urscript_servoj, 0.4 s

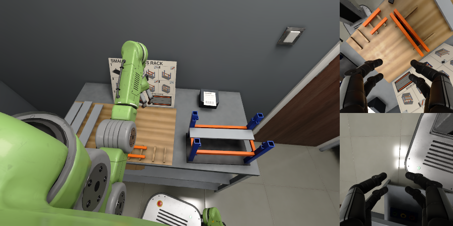R joints -20 -9 -11 53 151 45 95, 158 -220 517, -1 -21 -98, -31 93 -19, 40, tips 18 -28 147, 18 28 147, -18 28 147, -18 -28 147. L joints 15 -6 91 27 113 152 -17, 501 324 1059, -6 4 -100, 46 89 1, 60, tips 18 38 146, 18 -38 146, -18 -38 146, -18 38 146. Torso joints 789. Base. Head 20 55. Camera 100 25 1625, 54 20 -82, 34 -94 0
servoj([-0.3497, -0.1583, -0.1901, 0.9185, 2.6284, 0.7836, 1.6528]) # right
rq_move(175) # right
set_thumb([0.018, -0.028, 0.147]) # right
set_index([0.018, 0.028, 0.147]) # right
set_middle([-0.018, 0.028, 0.147]) # right
set_ring([-0.018, -0.028, 0.147]) # right
servoj([0.2601, -0.1063, 1.5936, 0.4676, 1.9661, 2.6613, -0.3018]) # left
rq_move(134) # left
set_thumb([0.018, 0.038, 0.146]) # left
set_index([0.018, -0.038, 0.146]) # left
set_middle([-0.018, -0.038, 0.146]) # left
set_ring([-0.018, 0.038, 0.146]) # left
set_torso([0.789])
set_base([0.000, 0.000, 0.0000])
set_head([0.3479, 0.9582])

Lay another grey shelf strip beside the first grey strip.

servoj([0.5344, -0.1159, 1.4882, 0.5431, 2.0370, 2.5959, -0.3063]) # left
set_base([0.000, 0.000, 0.0002])
